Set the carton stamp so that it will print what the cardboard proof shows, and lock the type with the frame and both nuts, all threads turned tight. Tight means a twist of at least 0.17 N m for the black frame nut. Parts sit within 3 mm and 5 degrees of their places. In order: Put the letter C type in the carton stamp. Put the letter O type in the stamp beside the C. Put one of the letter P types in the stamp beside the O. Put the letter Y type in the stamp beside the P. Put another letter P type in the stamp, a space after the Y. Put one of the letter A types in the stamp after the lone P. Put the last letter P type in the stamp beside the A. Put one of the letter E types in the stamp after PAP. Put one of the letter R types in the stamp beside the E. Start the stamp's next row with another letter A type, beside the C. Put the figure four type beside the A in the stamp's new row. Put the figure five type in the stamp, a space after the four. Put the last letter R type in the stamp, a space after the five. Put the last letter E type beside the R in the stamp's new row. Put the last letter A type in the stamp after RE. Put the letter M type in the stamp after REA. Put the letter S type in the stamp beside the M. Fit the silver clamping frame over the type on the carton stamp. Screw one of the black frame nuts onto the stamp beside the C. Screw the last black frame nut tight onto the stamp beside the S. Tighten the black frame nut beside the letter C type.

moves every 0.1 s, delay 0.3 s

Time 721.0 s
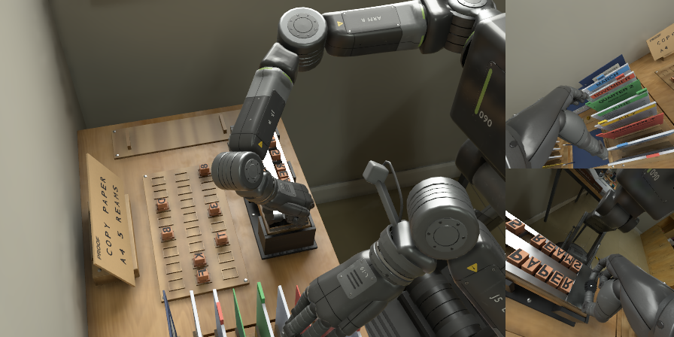C549 R523739423501600501598499520010t514529607i518563608m506545562r490542556l478542551e528669481 L531676337500600500592499538096t515512623i521394624m504394625r487393622l472396602e608678320

Rt504512494i502488494
R500500500t499500500i500499500
Rt500499500i500501500
R500500501t499498500i499502500
Rt500497500i499502500
R501500502t500496500i500503500
Rt501492501i499509500m500499504r500500503l500499501
R500498502t503492501i499509500m500498507r500499504l501498505
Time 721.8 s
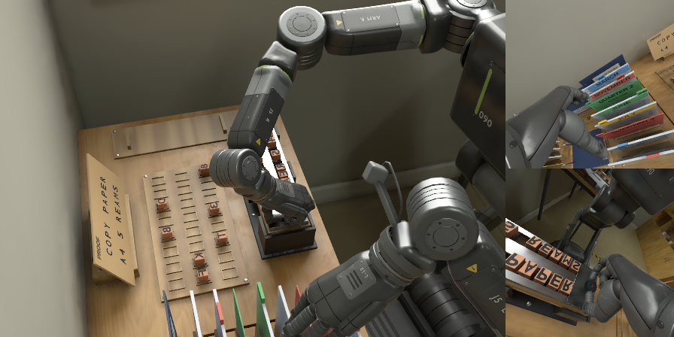C549 R523739423501600501599499515012t513528607i518564608m506545562r490542556l478542551e528669482 L531677336501600500592499538096t515512623i521394624m504394625r487393622l472396602e608678320

R500492502t503493500i498508500m500499508r501497504l500499504
R500485504500499501500t503496499i499503500m500500507r500499505l500499503
R498480514499497501500t501502499i500499500m500500505l500500502
R495481526499494500500t500504500i500497500r500500504
R491487541500490500500r500500502l501500502
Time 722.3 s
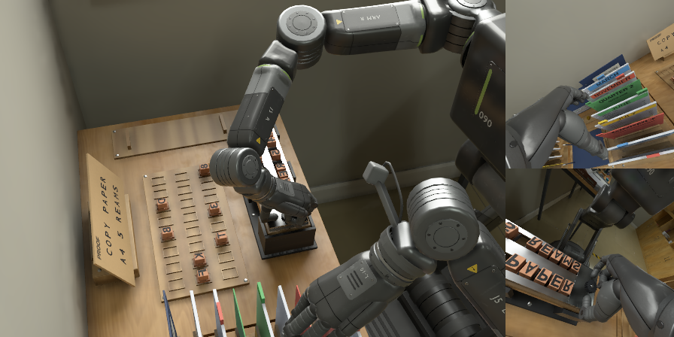C549 R523738424501600501599499515025t516519607i517574608m506543569r490541560l478540555e528669482 L531677336501600500592499538096t515512623i521394624m504394625r487393622l472396602e608678320

R489494550500486500500r500500502e500491529
R488498555500484500500r500500502l500500502e501493531
R488499555500483499500l500500502e503494531
R488500555501483499500
R488499554501484500500
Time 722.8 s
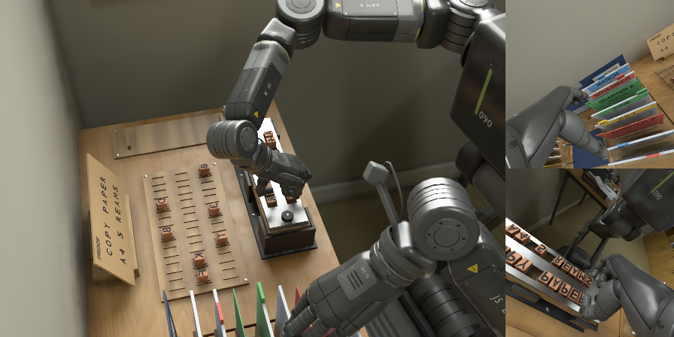C549 R519731438500600500596500528021t517522607i517572608m506543574r490540565l479540558e527663494 L531677336500600500592499538096t515512623i521394624m504394625r487393622l472396602e608678320

R489499554501484500500
R488499554500483500500
R488499553500484500500
R489499550501485500500
R491500545501489501500
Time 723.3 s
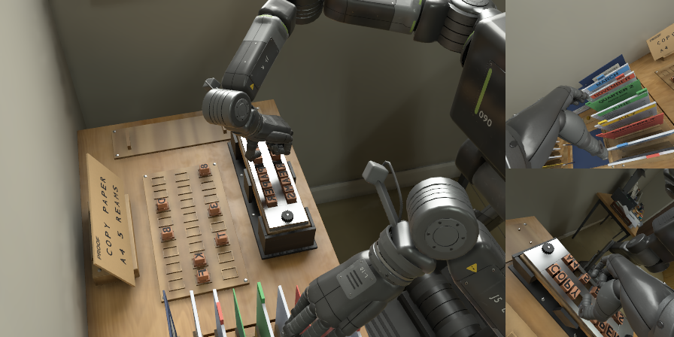C549 R512731465500600500584500554021t517522607i517572608m506543574r490540566l478540559e530661511 L531677336501600500592499538096t515512623i521394624m504394625r487393622l472396602e608678320

R493502536501493500500
R495506525500497500500e505499511
R497511514
R498512505
R500512501
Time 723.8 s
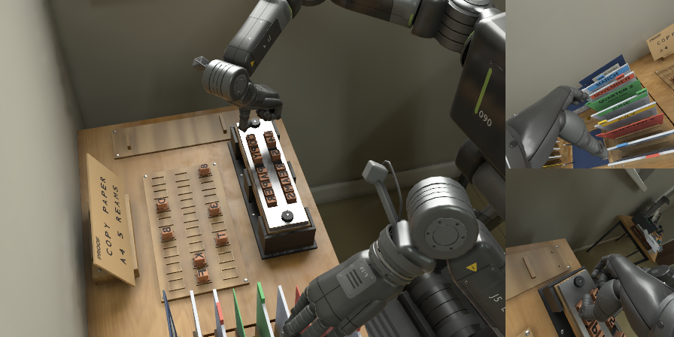C549 R507732488500600500570500571021t517522607i517572608m506543574r490540566l478540559e534660525 L531676337501600500592499538096t515512623i521394624m504394625r487393622l472396602e608678320

R501510499
R502508500
R501504500
hold
hold
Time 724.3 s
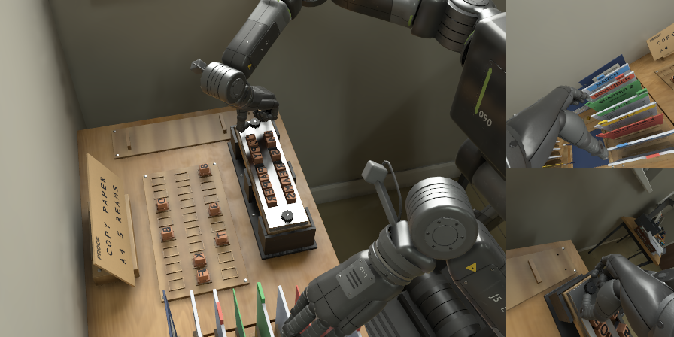C549 R505738492501600500570500572021t517522607i517572608m506543574r490540566l478540559e535662526 L531677337501600500592499538096t515512623i521394624m504394625r487393622l472396602e608678320

hold
R501500499t501505500i501495500
R502500498500500501500
R502500498
R502500498i500496501
Rt500501500i500496501
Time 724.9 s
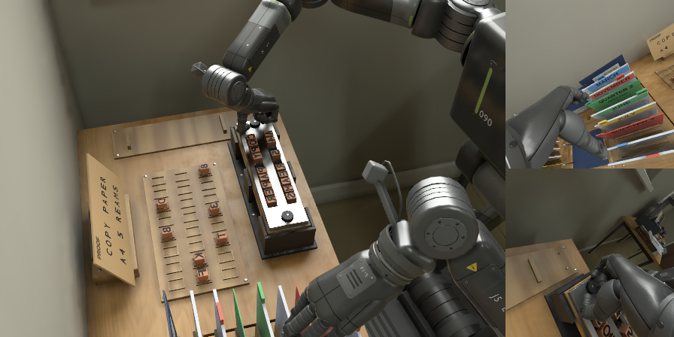C549 R505739492500600500570500572017t517524607i517570607m506543574r490540566l478540559e535662525 L531676337501600500592499538096t515512623i521394624m504394625r487393622l472396602e608678320

Rt500502500i500496501
Rt500503500i500500501
Rt500500499i500499500
Rt500507497i501492497m500500499r500500498l501500499
Rt501516493i503484492m500500497r500500497l501500497
Rt502521490i504479488
R501499499500501500500m500500497r500500497l501500497
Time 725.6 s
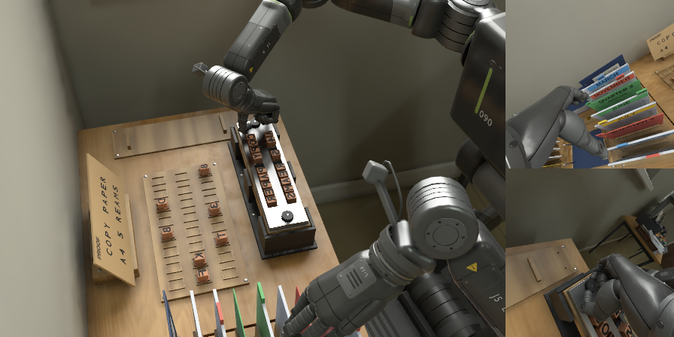C549 R506739491500600500570500572011t517528606i518564607m506543574r490540566l478540559e534662525 L531677337501600500592499538096t515512623i521394624m504394625r487393622l472396602e608678320

R501500500500508500500t502522489i504478487m500500497r500500497
R501500500500515500500t502522488m500500497r500500497l500500498
R501500499500519500500m500500497r500500497l500500498
R502500498500519500500
R502500498500513500500m500500497r500501497l500501498
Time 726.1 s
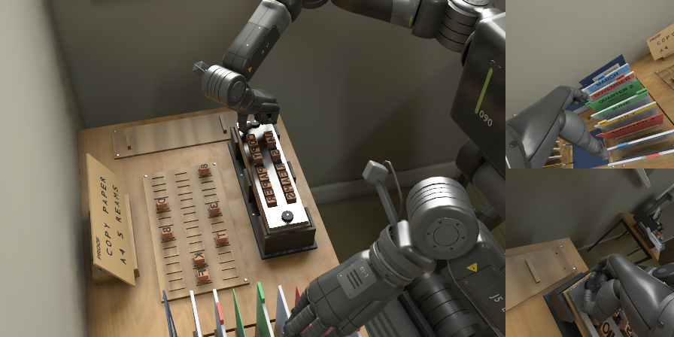C549 R506739491500600500574500567009t517530607i519564608m506544569r490540562l479540555e534662525 L531676337501600500592499538096t515512623i521394624m504394625r487393622l472396602e608678320

hold
Rt507522488m500500497r500501498l500501498
hold
Rm500501498r500501499l500501499
R502500497500505500500
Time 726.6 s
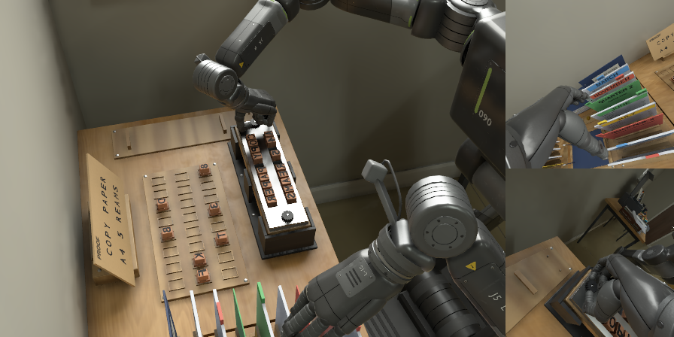C549 R506739492500600501586500551009t514530607i519564608m506544565r490541558l479541552e535664526 L531676337501600500592499538096t515512623i521394624m504394625r487393622l472396602e608678320

R502500497500511500500
R502500496499516501500t508522488m500501500r499501499
R502500495499518501500
R502500496500516500500
hold
hold
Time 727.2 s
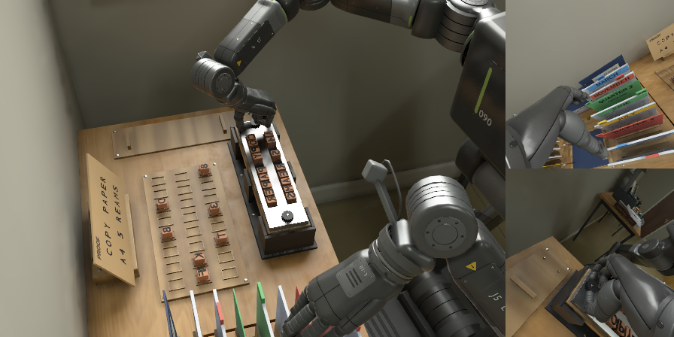C549 R506739491500600501591500541010t514530607i519564608m506545563r490542557l478542551e535664526 L531676337501600500592499538096t515512623i521394624m504394625r487393622l472396602e608678320

hold
R502500496499501501500
hold
hold
R501500496500508500500
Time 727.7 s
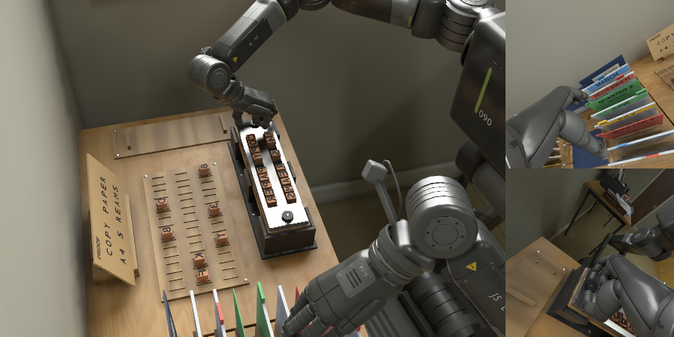C549 R506739491500600501596499528010t517529607i519564608m506545563r490542556l478542551e535665527 L531676337501600500592499538096t515512623i521394624m504394625r487393622l472396602e608678320

R501500496500514500500
R501500496499518500500
R501500495499518501500
R501500495499512501500t507523487r500501499
hold
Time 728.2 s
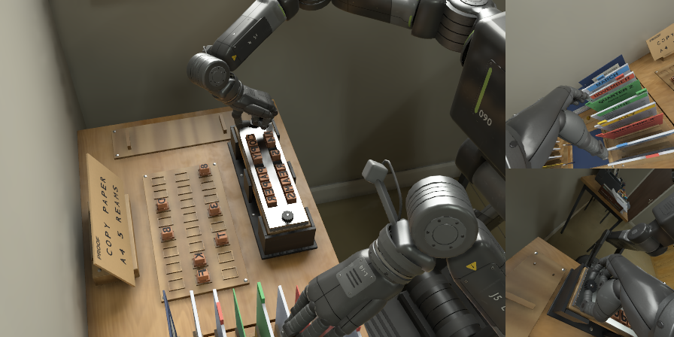C549 R506739491500600501598500520010t517529607i519564608m506545563r490542556l478542551e536665528 L531676337501600500592499538096t515512623i521394624m504394625r487393622l472396602e608678320

R502500494500502500500
hold
hold
R502500496t503512494i501488494
R502500497t499500500i500499500
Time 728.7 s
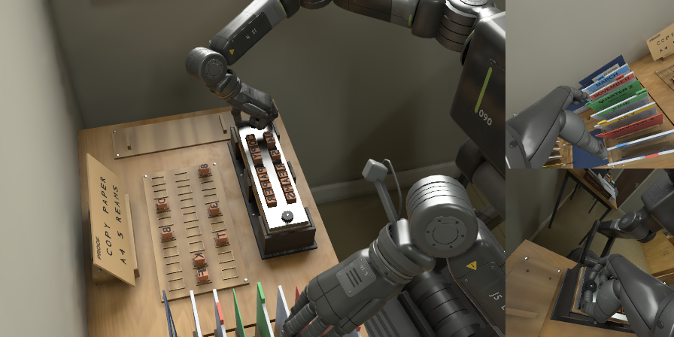C549 R506739491500600501600500504010t516529607i519564608m506545563r490543556l478542551e537666530 L531676337501600500592499538096t515512623i521394624m504394625r487393622l472396602e608678320

R501500498t498499500i500501500
R501500499t498498500i500502500
R502500501t499497500i500503500
Rt499496500i500503500
Rt500493500i499508500m500499504r500498504l501498502
